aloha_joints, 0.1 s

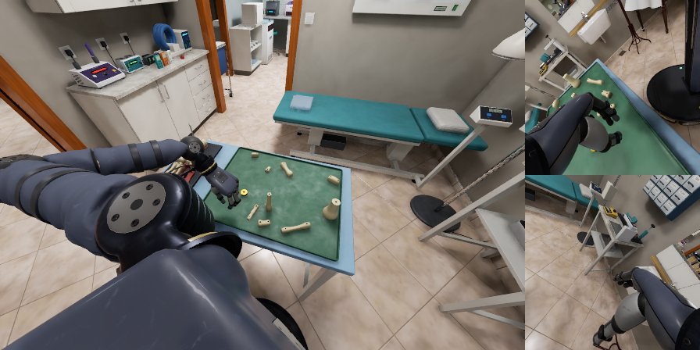R joints 40 124 -41 121 100 -46 23, 383 -492 285, 0 0 -100, 99 -17 0, 96, tips 15 -12 123, 21 106 124, 4 106 125, -13 107 122, -28 104 102. L joints 99 125 -119 125 110 -63 -76, 222 409 65, -1 1 -100, -41 91 1, 18, tips 15 -30 125, 24 -63 126, 7 -63 126, -9 -40 65, -21 -39 60. Torso joints 720. Base. Head 51 48. Camera 100 61 591, 43 52 -74, 77 -63 0
[1.727, 2.190, -2.071, 2.177, 1.912, -1.102, -1.329, 0.18, 0.015, -0.030, 0.125, 0.024, -0.063, 0.126, 0.007, -0.063, 0.126, -0.009, -0.040, 0.065, -0.021, -0.039, 0.060, 0.704, 2.159, -0.722, 2.111, 1.746, -0.796, 0.401, 1.00, 0.015, -0.012, 0.123, 0.021, 0.106, 0.124, 0.004, 0.106, 0.125, -0.013, 0.107, 0.122, -0.028, 0.104, 0.102, 0.720, 0.000, 0.000, 0.000, 0.884, 0.831]

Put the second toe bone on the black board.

[1.760, 2.048, -2.145, 2.249, 1.856, -0.985, -1.184, 0.19, 0.015, -0.031, 0.125, 0.024, -0.063, 0.126, 0.007, -0.063, 0.126, -0.009, -0.040, 0.066, -0.021, -0.039, 0.059, 0.703, 2.158, -0.722, 2.111, 1.746, -0.795, 0.402, 1.00, 0.015, -0.012, 0.123, 0.021, 0.106, 0.124, 0.004, 0.106, 0.125, -0.013, 0.107, 0.122, -0.028, 0.104, 0.102, 0.720, 0.000, 0.000, 0.000, 0.882, 0.831]
